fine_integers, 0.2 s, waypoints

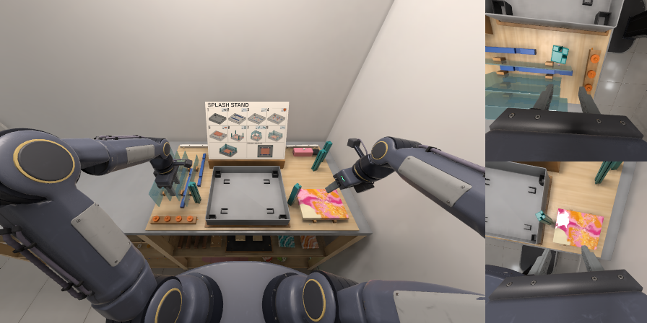R 368 -330 261, 25 7 -97, 26 -97 0, 60. L 437 285 157, 0 2 -100, -100 0 0, 50. Base. Head 0 47. Camera 51 0 731, 68 0 -73, 0 -100 0
36795,-33050,26086,-30541,-4075,-4000,6032,43708,28516,15660,-22088,22105,292,4975,0,0,0,-3,8200

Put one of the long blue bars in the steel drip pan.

36806,-33039,26088,-30544,-4076,-3996,6032,43751,28527,11232,-22027,22037,449,4975,-9,-2,1,-7,8192
